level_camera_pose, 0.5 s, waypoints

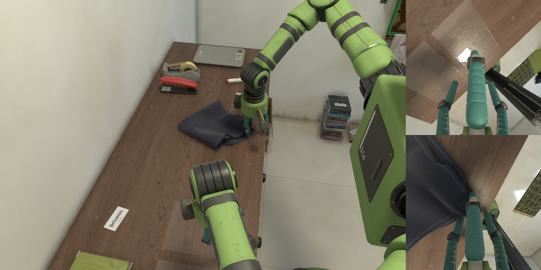R 180 749 915, 12 98 15, 71 -19 68, 51. L 34 638 455, 6 94 34, 37 -34 87, 75. Camera 769, 1 65 76, 100 -1 0
R545687479512598515571481568051 L508659364506594534537466587075

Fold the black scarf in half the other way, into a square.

R546688479510598516572482567055 L508659364506594534537467587075
